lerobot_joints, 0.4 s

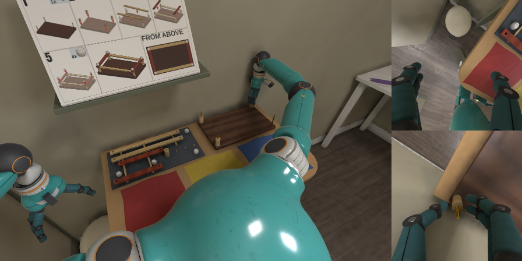R joints 82 88 -51 54 -86 93 52, 523 -611 70, 0 1 -100, -44 90 1, 33, tips 0 -26 145, 12 25 146, -12 25 146. L joints 104 114 -54 134 -61 94 -20, 332 330 184, 0 -1 -100, 34 -94 1, 126, tips 0 75 145, 12 -74 147, -12 -74 147. Torso joints 378. Base. Camera -74 147 719, 61 -38 -69, -55 -84 -3
{"right_j1.pos": 82.0, "right_j2.pos": 88.2, "right_j3.pos": -51.3, "right_j4.pos": 54.3, "right_j5.pos": -86.4, "right_j6.pos": 92.6, "right_j7.pos": 51.9, "right_grip.pos": 26, "right_thumb_x.pos": 0.0, "right_thumb_y.pos": -25.7, "right_thumb_z.pos": 145.5, "right_index_x.pos": 11.5, "right_index_y.pos": 25.1, "right_index_z.pos": 146.4, "right_middle_x.pos": -11.5, "right_middle_y.pos": 24.5, "right_middle_z.pos": 146.2, "left_j1.pos": 104.2, "left_j2.pos": 114.1, "left_j3.pos": -54.2, "left_j4.pos": 134.2, "left_j5.pos": -61.3, "left_j6.pos": 94.0, "left_j7.pos": -20.3, "left_grip.pos": 100, "left_thumb_x.pos": 0.0, "left_thumb_y.pos": 75.1, "left_thumb_z.pos": 145.4, "left_index_x.pos": 11.5, "left_index_y.pos": -74.1, "left_index_z.pos": 146.5, "left_middle_x.pos": -11.5, "left_middle_y.pos": -74.1, "left_middle_z.pos": 146.5, "t1.pos": 378.4, "forward.pos": 0.0, "left.pos": 0.0, "turn_left.pos": 0.0}

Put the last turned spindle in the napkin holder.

{"right_j1.pos": 77.5, "right_j2.pos": 99.5, "right_j3.pos": -53.6, "right_j4.pos": 71.9, "right_j5.pos": -78.1, "right_j6.pos": 88.4, "right_j7.pos": 56.2, "right_grip.pos": 27, "right_thumb_x.pos": 0.0, "right_thumb_y.pos": -25.8, "right_thumb_z.pos": 145.5, "right_index_x.pos": 11.5, "right_index_y.pos": 25.5, "right_index_z.pos": 146.3, "right_middle_x.pos": -11.5, "right_middle_y.pos": 24.6, "right_middle_z.pos": 146.1, "left_j1.pos": 104.3, "left_j2.pos": 114.1, "left_j3.pos": -54.7, "left_j4.pos": 134.2, "left_j5.pos": -61.5, "left_j6.pos": 93.8, "left_j7.pos": -20.3, "left_grip.pos": 100, "left_thumb_x.pos": 0.0, "left_thumb_y.pos": 75.2, "left_thumb_z.pos": 145.4, "left_index_x.pos": 11.5, "left_index_y.pos": -74.1, "left_index_z.pos": 146.5, "left_middle_x.pos": -11.5, "left_middle_y.pos": -74.1, "left_middle_z.pos": 146.5, "t1.pos": 379.1, "forward.pos": -0.2, "left.pos": 0.2, "turn_left.pos": 0.0}
